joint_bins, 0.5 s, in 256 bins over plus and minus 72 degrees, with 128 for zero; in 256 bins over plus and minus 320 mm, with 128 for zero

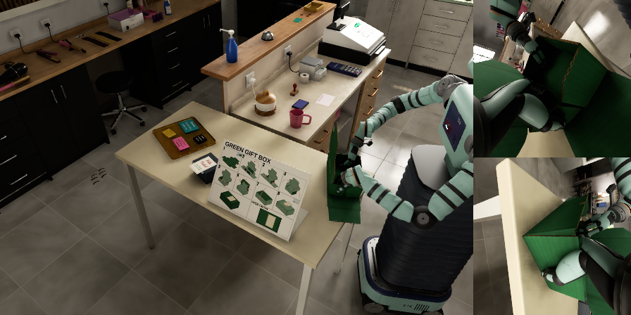R joints 30 41 -49 105 55 -54 -26, 453 -109 880, 52 -10 -85, 8 99 -7, 6, tips 12 29 103, 18 46 103, 4 48 103. L joints 34 29 -33 91 83 -76 -38, 484 88 903, 31 0 -95, 0 100 0, 30, tips 12 -17 105, 18 -60 105, 3 -60 105. Torso joints 342. Base. Camera 728 1325 2113, 14 -74 -65, -99 -16 -2

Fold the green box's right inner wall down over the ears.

128 128 128 128 128 128 128 0 128 128 128 128 128 128 128 128 128 128 136 127 159 129 114 159 96 128 128 128 128 128 128 128 128 128 129 128 128 128
